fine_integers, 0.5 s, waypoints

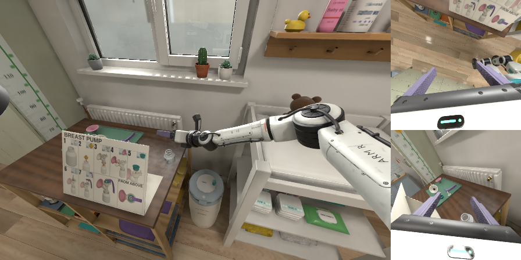R 701 -13 204, 75 55 -37, 32 -79 -52, 95. L 329 501 382, 0 0 -100, 0 -100 0, 128. Base. Head -13 38. Camera 154 -20 640, 77 -18 -61, -23 -97 0
70062,-1325,20438,-21743,-352,-12032,9500,32878,50093,38195,-31398,4,-3,12800,0,0,0,-2340,6592

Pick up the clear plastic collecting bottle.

70025,-96,6218,-24413,-3412,-16766,9500,32856,50079,38139,-31413,2,3,12800,-2,0,0,-2340,6591
